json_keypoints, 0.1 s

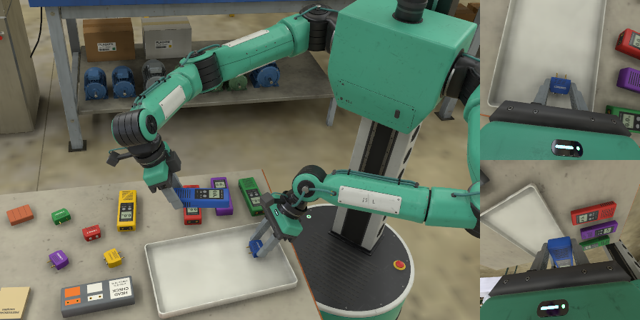R 742 -210 145, -26 31 -91, -77 -64 0, 44. L 651 -31 25, 41 -30 -86, -58 -81 1, 39. Camera 1350 352 929, -65 -43 -63, -59 80 6
{"right": {"points": [772.9, -248.0, 255.1, 766.8, -189.8, 145.5, 717.4, -231.0, 145.3]}, "left": {"points": [602.0, 5.5, 128.9, 633.5, -54.4, 25.6, 667.8, -6.6, 25.1]}}

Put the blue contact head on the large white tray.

{"right": {"points": [773.1, -248.2, 255.3, 763.1, -193.0, 145.8, 721.1, -227.9, 145.7]}, "left": {"points": [601.8, 5.3, 128.9, 627.7, -62.3, 25.6, 673.2, 0.9, 25.0]}}
